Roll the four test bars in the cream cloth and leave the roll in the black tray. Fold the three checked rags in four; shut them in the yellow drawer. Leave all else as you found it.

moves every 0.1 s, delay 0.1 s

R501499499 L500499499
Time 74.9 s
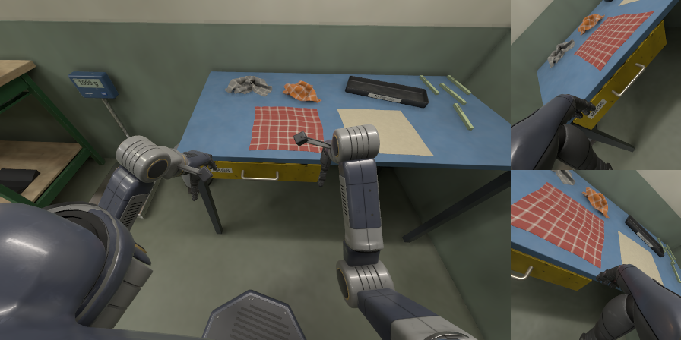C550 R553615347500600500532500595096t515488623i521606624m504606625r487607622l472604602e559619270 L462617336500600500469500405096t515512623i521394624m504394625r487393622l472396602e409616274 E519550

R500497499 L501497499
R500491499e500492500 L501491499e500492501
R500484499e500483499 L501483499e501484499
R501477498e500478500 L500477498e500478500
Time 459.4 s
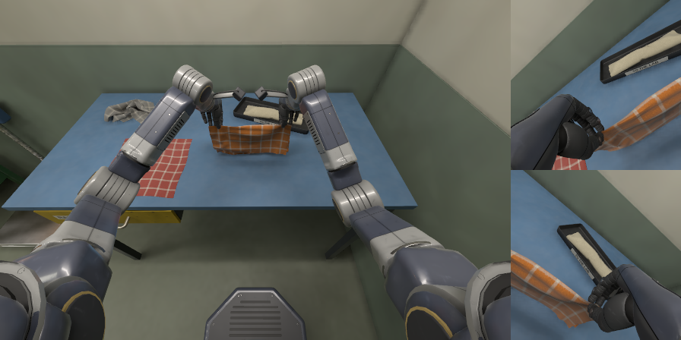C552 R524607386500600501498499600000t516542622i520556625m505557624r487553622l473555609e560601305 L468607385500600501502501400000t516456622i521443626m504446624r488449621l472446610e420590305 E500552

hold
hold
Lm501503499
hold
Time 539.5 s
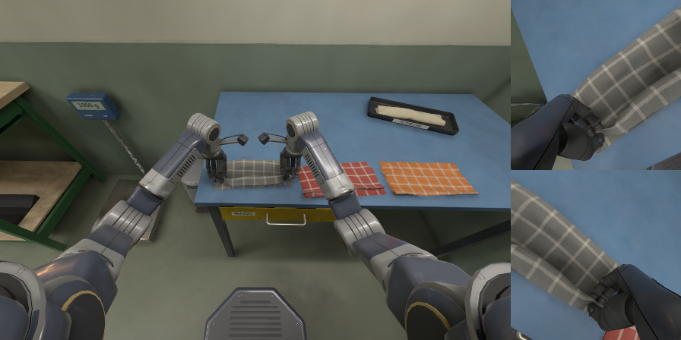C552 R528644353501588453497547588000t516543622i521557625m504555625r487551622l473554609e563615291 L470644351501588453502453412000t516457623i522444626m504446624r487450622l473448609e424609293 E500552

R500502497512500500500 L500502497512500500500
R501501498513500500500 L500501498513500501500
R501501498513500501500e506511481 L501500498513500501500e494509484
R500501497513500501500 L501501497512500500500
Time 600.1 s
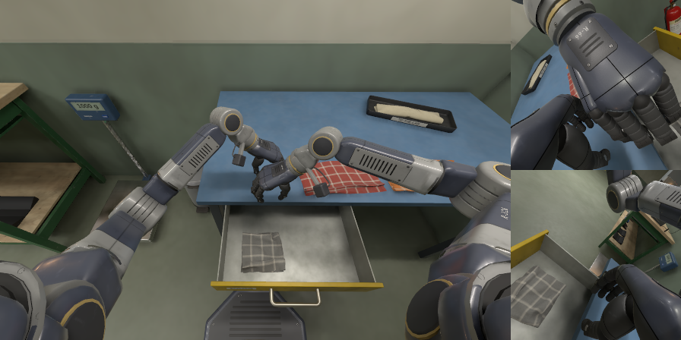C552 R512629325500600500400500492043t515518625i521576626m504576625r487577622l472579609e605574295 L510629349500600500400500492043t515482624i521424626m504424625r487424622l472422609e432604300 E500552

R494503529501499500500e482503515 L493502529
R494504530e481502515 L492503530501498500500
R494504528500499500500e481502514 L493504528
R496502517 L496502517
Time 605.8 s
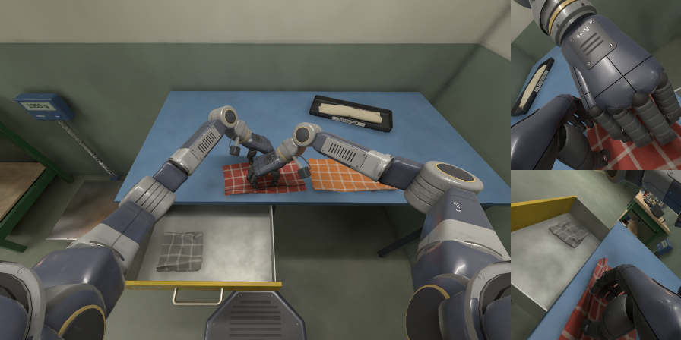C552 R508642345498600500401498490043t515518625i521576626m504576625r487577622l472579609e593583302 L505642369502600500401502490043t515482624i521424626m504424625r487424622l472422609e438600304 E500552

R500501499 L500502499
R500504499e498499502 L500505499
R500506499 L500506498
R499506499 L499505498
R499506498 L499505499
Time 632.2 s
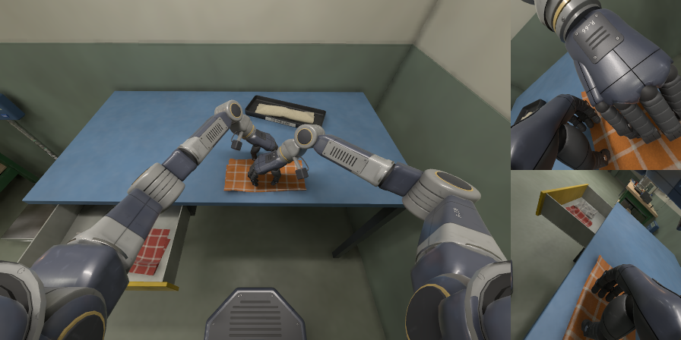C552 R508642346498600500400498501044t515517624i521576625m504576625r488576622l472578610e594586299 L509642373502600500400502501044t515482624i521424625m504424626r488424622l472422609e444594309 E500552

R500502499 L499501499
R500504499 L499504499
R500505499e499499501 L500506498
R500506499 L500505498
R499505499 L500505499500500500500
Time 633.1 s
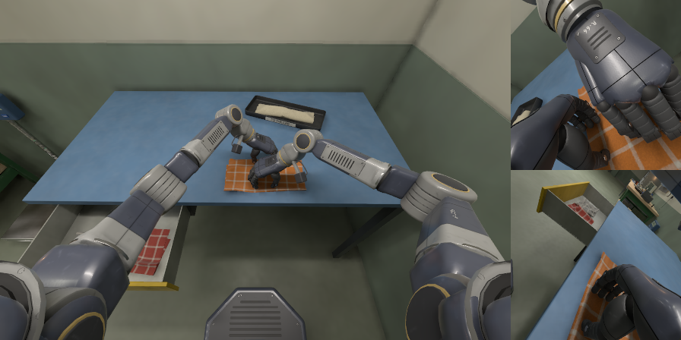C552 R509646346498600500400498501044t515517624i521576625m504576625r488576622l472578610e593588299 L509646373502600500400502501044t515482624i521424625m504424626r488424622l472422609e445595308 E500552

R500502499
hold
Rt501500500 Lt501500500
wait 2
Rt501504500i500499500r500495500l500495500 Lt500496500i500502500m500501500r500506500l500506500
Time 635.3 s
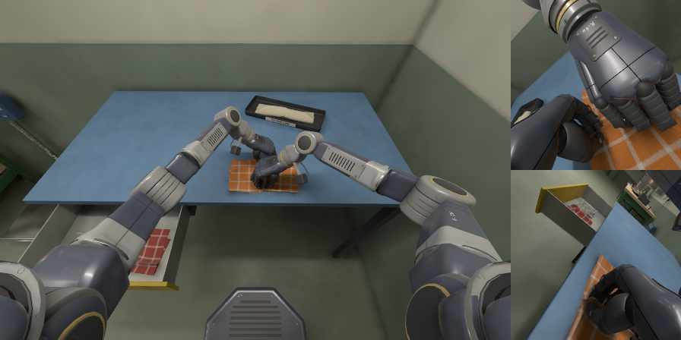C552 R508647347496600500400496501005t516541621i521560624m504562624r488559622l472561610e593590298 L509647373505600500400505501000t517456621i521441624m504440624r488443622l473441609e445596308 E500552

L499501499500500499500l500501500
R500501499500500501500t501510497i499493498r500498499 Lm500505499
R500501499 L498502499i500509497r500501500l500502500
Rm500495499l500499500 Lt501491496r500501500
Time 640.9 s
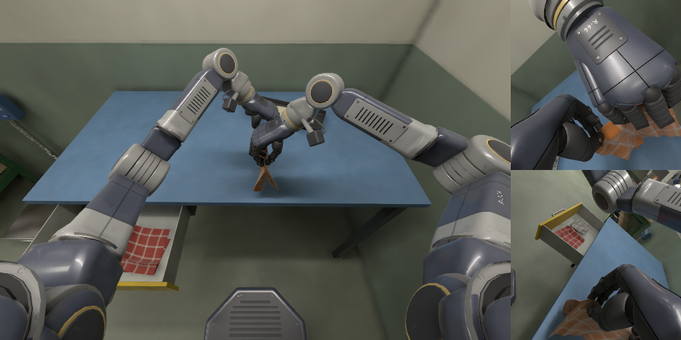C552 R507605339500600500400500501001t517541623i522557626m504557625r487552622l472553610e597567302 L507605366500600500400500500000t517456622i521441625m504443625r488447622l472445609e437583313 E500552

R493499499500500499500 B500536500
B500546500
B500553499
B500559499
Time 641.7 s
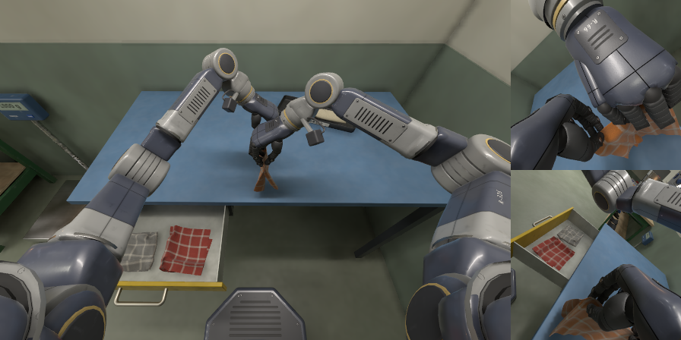C552 R507604340500600500400500501001t517541623i522557626m504557625r487552622l472553610e598567303 L507605366500600500400500500000t517456622i521441625m504443625r488447622l472445609e438583313 E500552

B500559500
B500553500
B500546500
B500537500
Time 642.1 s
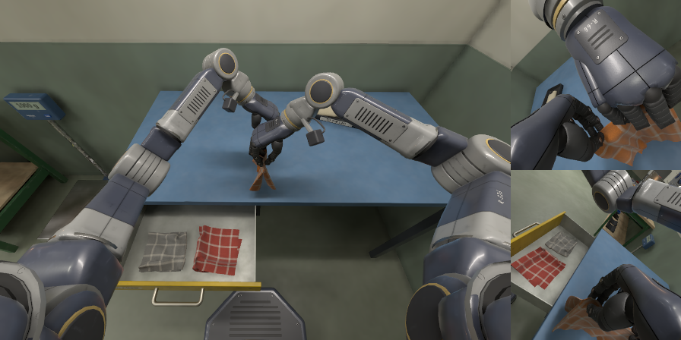C552 R508604339500600500400500501001t517541623i522557626m504557625r487552622l472553610e599567303 L508604366501600500400501500000t517456622i521441625m504443625r488447622l472445609e439583313 E500552

B500527500
B500516500
B500506500
hold
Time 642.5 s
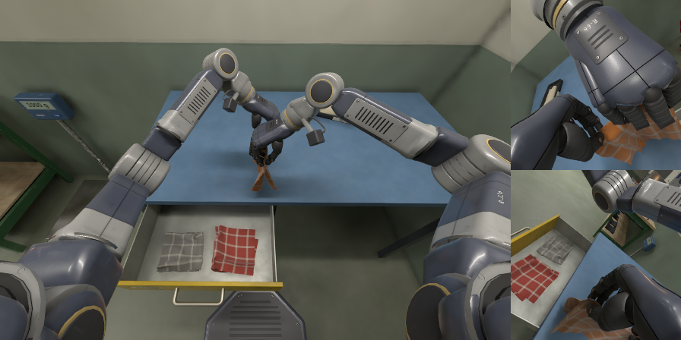C552 R508604340501600500400501501001t517541623i522557626m504557625r487552622l472553610e600567302 L508605366501600500400501500000t517456622i521441625m504443625r488447622l472445609e440583313 E500552

hold
hold
hold
hold
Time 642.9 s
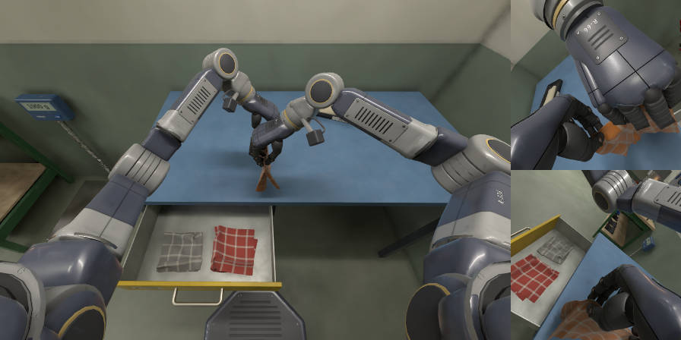C552 R507605339500600500400500501001t517541623i522557626m504557625r487552622l472553610e597567303 L507605366500600500400500501000t517456622i521441625m504443625r488447622l472445609e437583313 E500552

hold
hold
hold
hold
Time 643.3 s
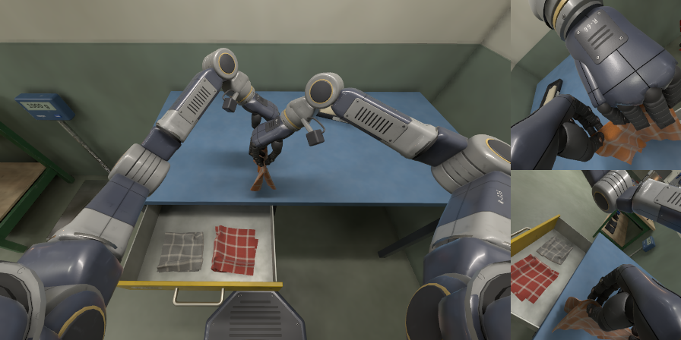C552 R507604339500600500400500501001t517541623i522557626m504557625r487552622l472553610e598567303 L507605366500600500400500500000t517456622i521441625m504443625r488447622l472445609e438583313 E500552

hold
hold
hold
hold
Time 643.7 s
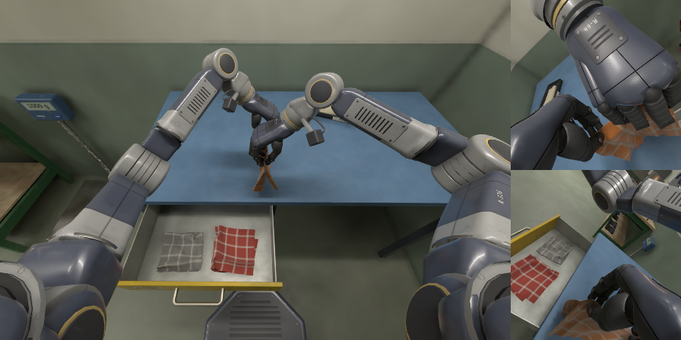C552 R507604339500600500400500501001t517541623i522557626m504557625r487552622l472553610e598567303 L507605366500600500400500500000t517456622i521441625m504443625r488447622l472445609e438583313 E500552

hold
hold
hold
hold
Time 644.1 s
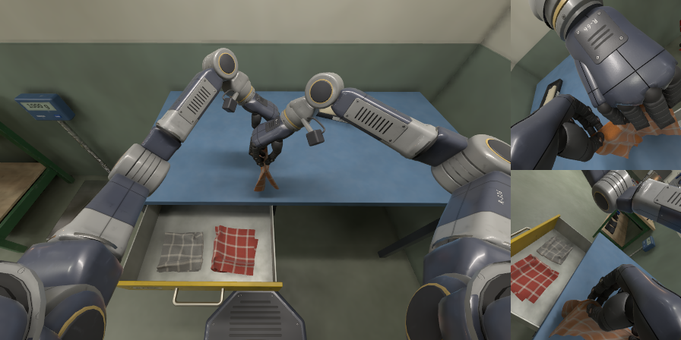C552 R507604339500600500400500501001t517541623i522557626m504557625r487552622l472553610e598567303 L507605366500600500400500500000t517456622i521441625m504443625r488447622l472445609e438583313 E500552

hold
hold
hold
hold
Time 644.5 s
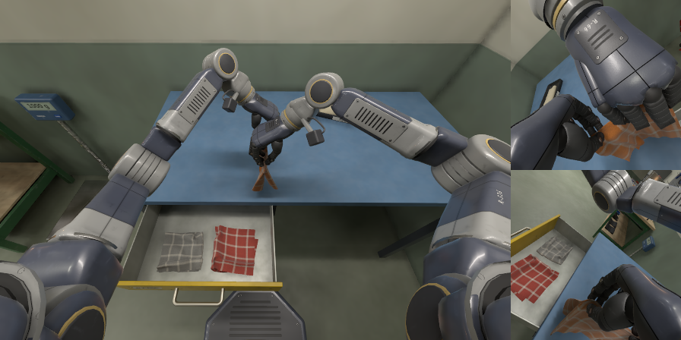C552 R507604339500600500400500501001t517541623i522557626m504557625r487552622l472553610e598567303 L507605366500600500400500500000t517456622i521441625m504443625r488447622l472445609e438583313 E500552

hold
hold
hold
hold
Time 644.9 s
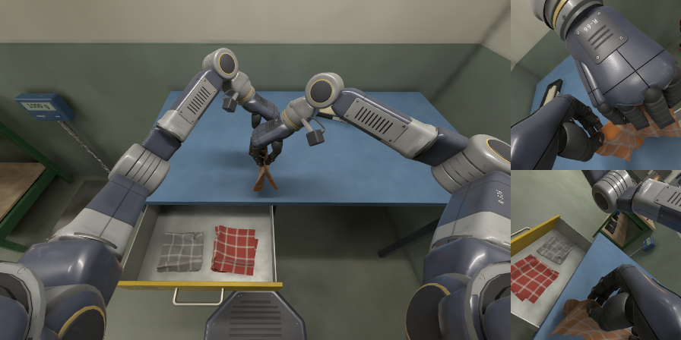C552 R507604339500600500400500501001t517541623i522557626m504557625r487552622l472553610e598567303 L507605366500600500400500500000t517456622i521441625m504443625r488447622l472445609e438583313 E500552

hold
hold
hold
hold
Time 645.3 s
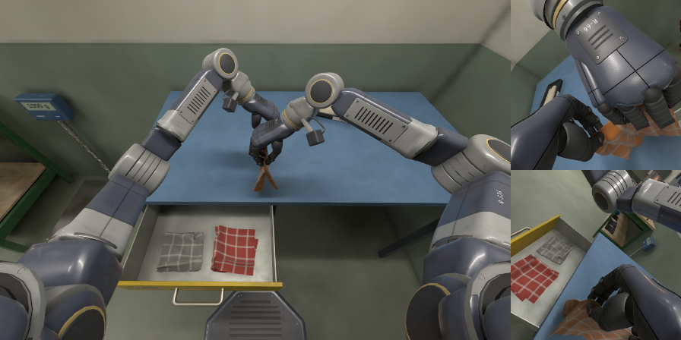C552 R507604339500600500400500501001t517541623i522557626m504557625r487552622l472553610e598567303 L507605366500600500400500500000t517456622i521441625m504443625r488447622l472445609e438583313 E500552

hold
hold
hold
hold
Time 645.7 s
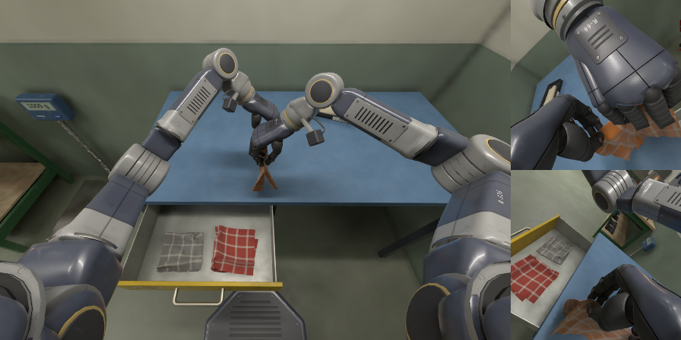C552 R507604339500600500400500501001t517541623i522557626m504557625r487552622l472553610e598567303 L507605366500600500400500500000t517456622i521441625m504443625r488447622l472445609e438583313 E500552

hold
R498500486 L498499486
R496500474 L496500474
R495500470 L495500469
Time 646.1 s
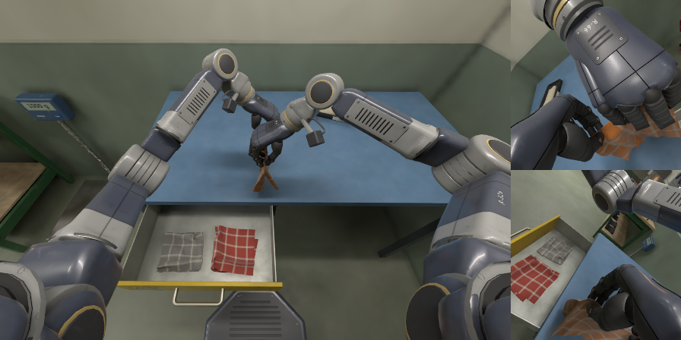C552 R507605337500600500400500501001t517541623i522557626m504557625r487552622l472553610e599567302 L507605364500600500400500501000t517456622i521441625m504443625r488447622l472445609e437584312 E500552

R495500470e506499495 L495500469
R495501471e507497495 L495501471
R495501471e505498496 L495502471
R495501471e503500497 L496502471
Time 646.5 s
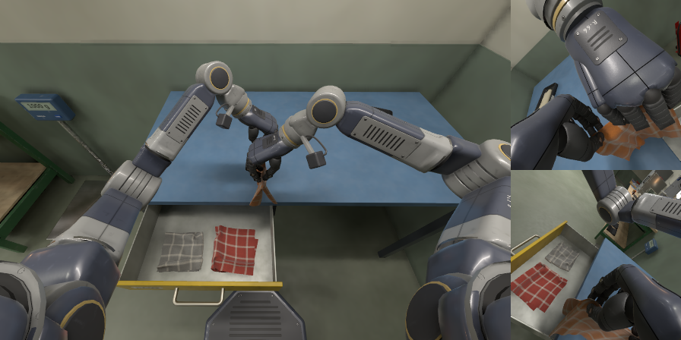C552 R505605325500600500400500501001t517541623i522557626m504557625r487552622l472553610e602566300 L505605351500600500400500500000t517456622i521441625m504443625r488447622l472445609e431592308 E500552

R495502471e504500497 L496502471
R495502470e502499498 L495502469
R495503469e503498498 L494503468
R494504467 L494504468
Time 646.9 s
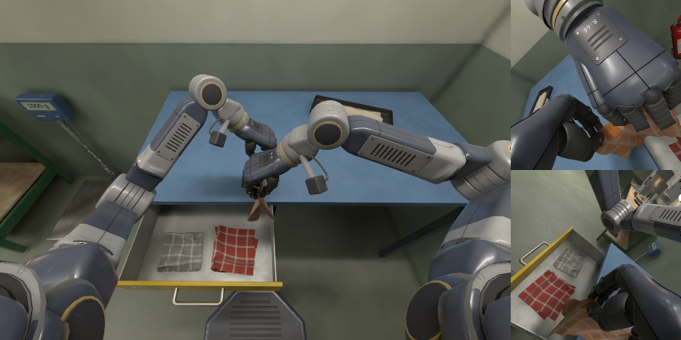C552 R503606312500600500400500501001t517541623i522557626m504557625r487552622l472553610e604566298 L503606338500600500400500500000t517456622i521441625m504443625r488447622l472445609e427598303 E500552

R494505467 L494505467
R494506469 L494506469
R495507471 L495508471e492512486
R496508476 L497509476
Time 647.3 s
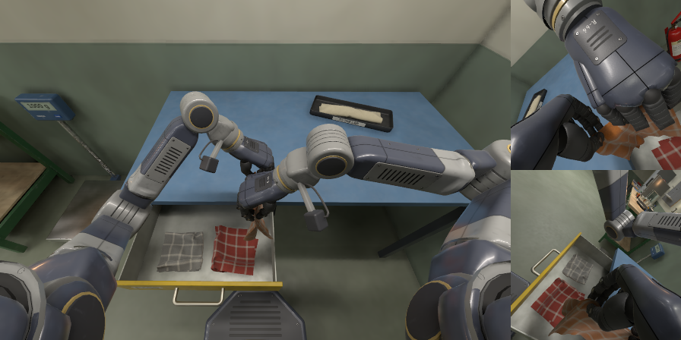C552 R501608299500600500400500501001t517541623i522557626m504557625r487552622l472553610e604565299 L501608325500600500400500500000t517456622i521441625m504443625r488447622l472445609e424605297 E500552

R497509481 L498509481
R499512485e500503500 L499511486
R500515489 L500515489
R500518491 L500518491
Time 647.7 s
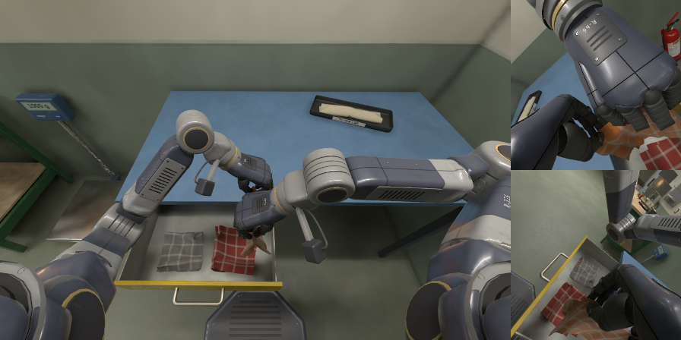C552 R500613290500600500400500501001t517541623i522557626m504557625r487552622l472553610e603567299 L500613316500600500400500500000t517456622i521441625m504443625r488447622l472445609e422610291 E500552

R500520492 L500520492
R500521494 L500520494
R500520496 L500520496
R501518498 L500519498
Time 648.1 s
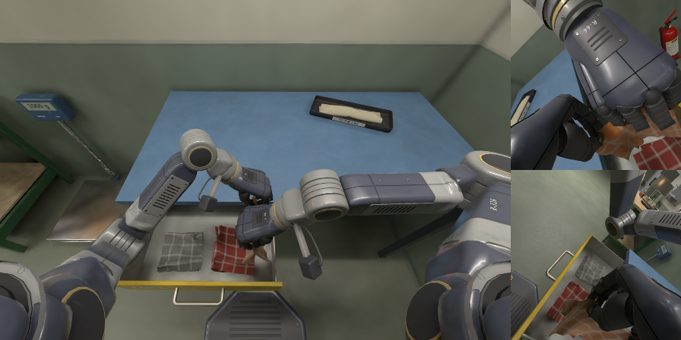C552 R500622287500600500400500501001t517541623i522557626m504557625r487552622l472553610e603572298 L500622313500600500400500500000t517456622i521441625m504443625r488447622l472445609e422616284 E500552

R502517499e503507496 L501517499
R503516499e504505495 L503516499
R504515499 L504515499
R505514499 L506514499
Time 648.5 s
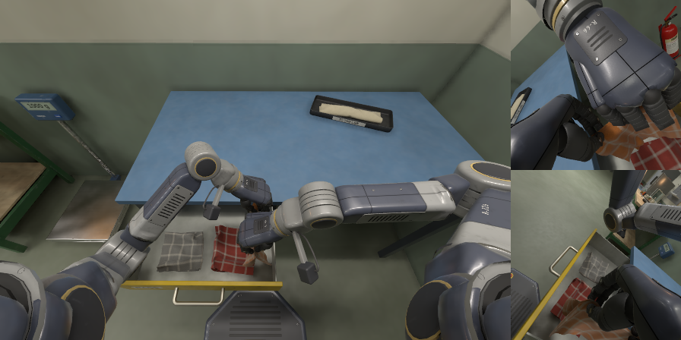C552 R501630287500600500400500501001t517541623i522557626m504557625r487552622l472553610e604576296 L501630313500600500400500500000t517456622i521441625m504443625r488447622l472445609e423620278 E500552

R507514499 L507514499
R508514499 L507514499
R507513499 L507512499
R504507499 L505507499
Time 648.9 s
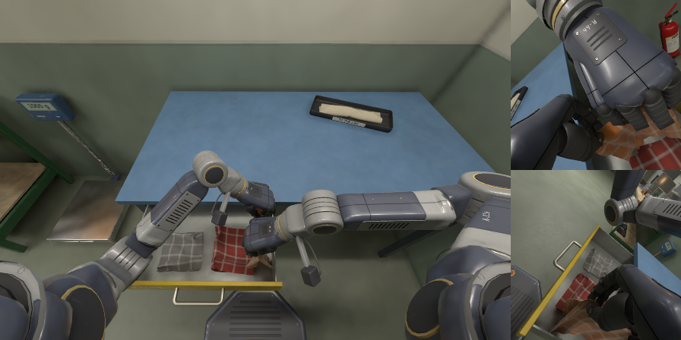C552 R504636287500600500400500501001t517541623i522557626m504557625r487552622l472553610e607578292 L504637313500600500400500500000t517456622i521441625m504443625r488447622l472445609e424622275 E500552

hold
hold
hold
hold
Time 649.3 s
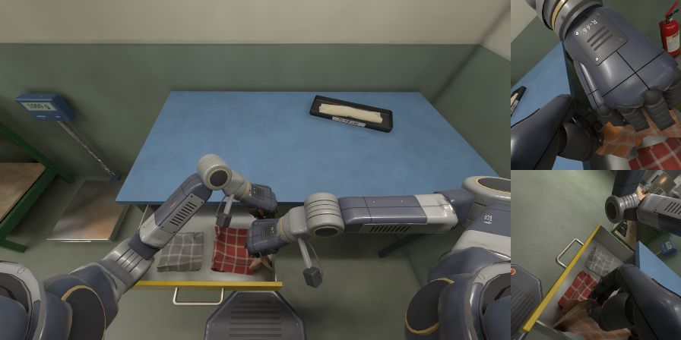C552 R505638287500600500400500501001t517541623i522557626m504557625r487552621l472553610e608579291 L505639313500600500400500500000t517456622i521441625m504443625r488447622l472445609e425622275 E500552

hold
hold
R500500499
hold
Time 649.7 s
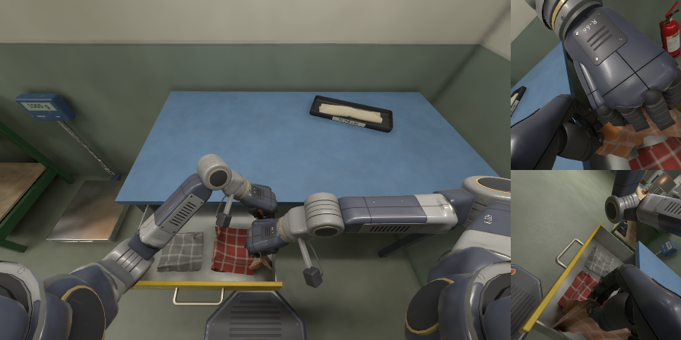C552 R505638287500600500400500501001t517541623i522557626m504557625r487552621l472553610e608579291 L505638313500600500400500500000t517456622i521441625m504443625r488447622l472445609e425622275 E500552

hold
hold
hold
hold
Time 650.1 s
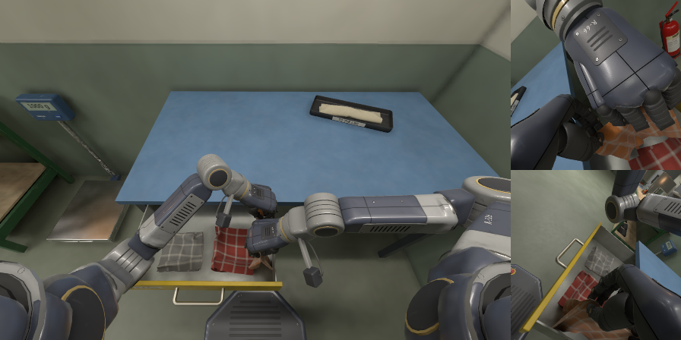C552 R505638287500600500400500501001t517541623i522557626m504557625r487552621l472553610e608579291 L505638313500600500400500500000t517456622i521441625m504443625r488447622l472445609e425622275 E500552

hold
hold
hold
hold
R495503499 L495503499
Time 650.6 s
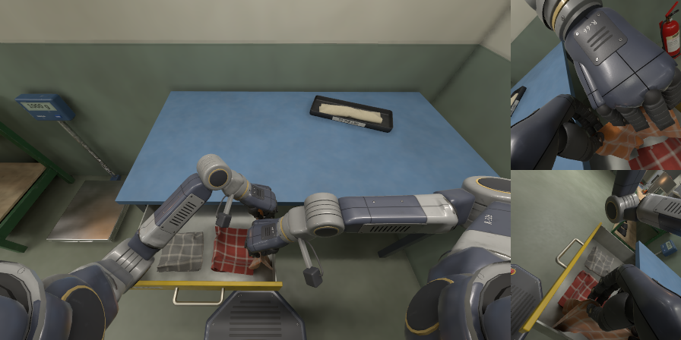C552 R505638287500600500400500501001t517541623i522557626m504557625r487552621l472553610e608579291 L505638313500600500400500500000t517456622i521441625m504443625r488447622l472445609e425622275 E500552

R491506499 L491506499
R489508498 L490507499
R489508498 L489507499
R489507499 L488507500
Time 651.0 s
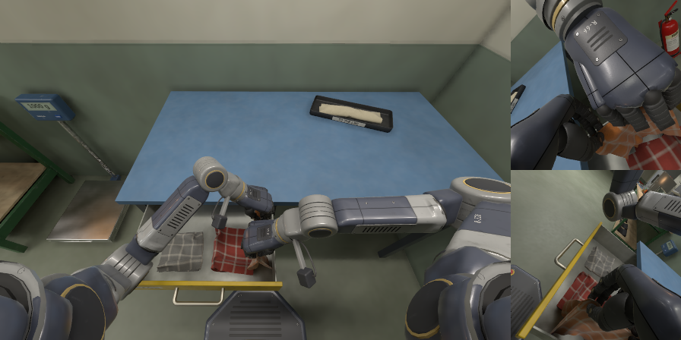C552 R502641287500600500400500501001t517541623i522557626m504557625r487552621l472553610e605582293 L502641313500600500400500500000t517456622i521441625m504443625r488447622l472445609e424624272 E500552

R488506499500500499500 L488506500500500499500e495503489
R487506499500500498500 L487506499500500498500
R486506499500500498500 L486506499
R486506499500500498500 L486506499500500499500
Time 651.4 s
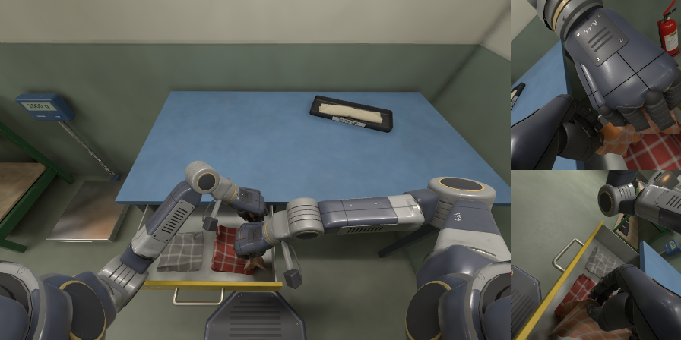C552 R496644287502600500400502501001t517541623i522557626m504557625r487552621l472553610e599586296 L497644313502600500400502500000t517456622i521441625m504443625r488447622l472445609e423626266 E500552

R486505499 L486506499500501498500
R487506499501500499500 L487507499
R487507498501500498500 L487507499500500498500
R487508499500500498500 L487507499
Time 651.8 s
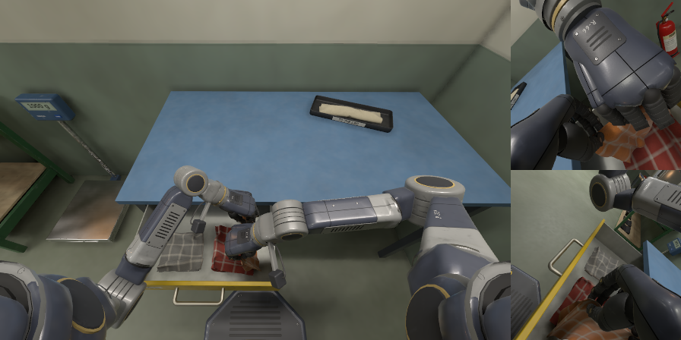C552 R491647287504600500400504501001t517541623i522557626m504557625r487552621l472553610e591590300 L491647313504600500400504501000t517456622i521441625m504443625r488447622l472445609e424628259 E500552

R487509499500500498500e481503509 L487508499500500498500
R487509499500500497500e480503509 L487510499500500497500
R487510499500500497500 L487511499500500497500
R487511499500500498500 L487511499500500497500
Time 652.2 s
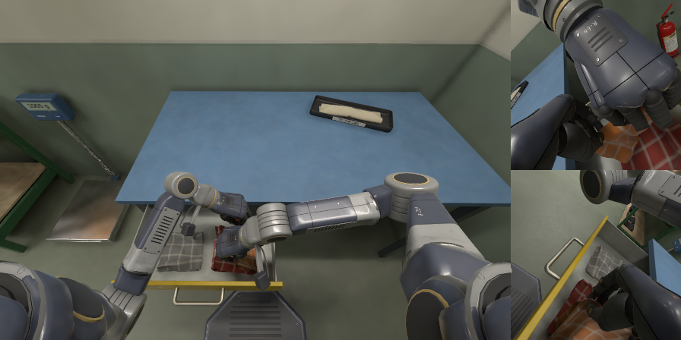C552 R485651287509600500400509501001t517541623i522557626m504557625r487552621l472553610e583592304 L485651313508600500400508501000t517456622i521441625m504443625r488447622l472445609e426630252 E500552

R487511499500500498500 L487510499500500498500
R488510499500500497500 L488511499500500498500
R489510499501500497500 L489511499500500497500
R489511498501500498500 L489511499
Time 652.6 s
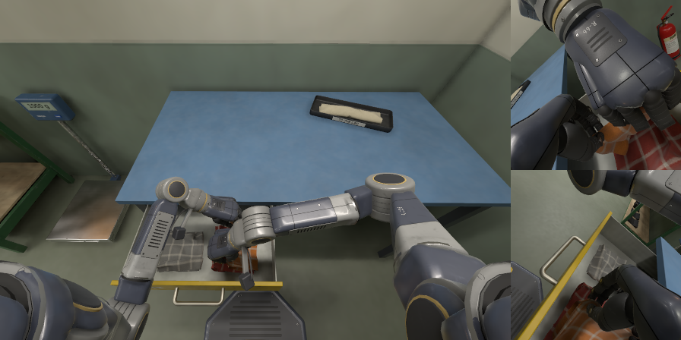C552 R479656287513599499401513500001t517541623i522557626m504557625r487552621l472553610e574595305 L480656313513599500401513501000t517456622i521441625m504443625r488447622l472445609e429631247 E500552

R489511499500500498500 L489510499500500498500
R490510499500500498500 L489510499500500498500
R490510499500500498500 L489510500500500498500e499500496
R490511499500500498500 L490511499500500498500e499500497
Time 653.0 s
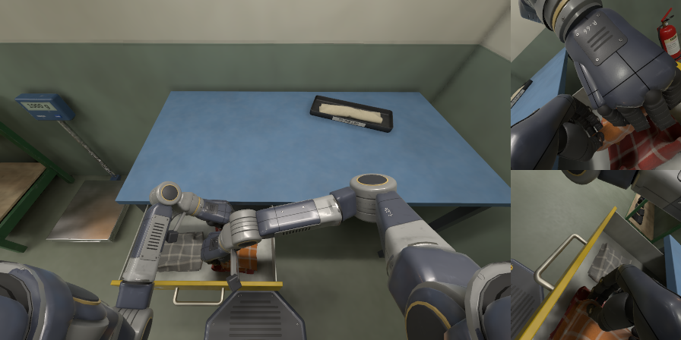C552 R475661287517599500401517500001t517541623i522557626m504557625r487552621l472553610e567597306 L475661313517599500401517501000t517456622i521441625m504443625r488447622l472445609e432632244 E500552

R490510499500500498500 L490511499500500498500e500500497
R490509499500500498500 L491510499500500498500e500500498
R491509499501500498500 L491509499500500498500
R491509499 L490509499
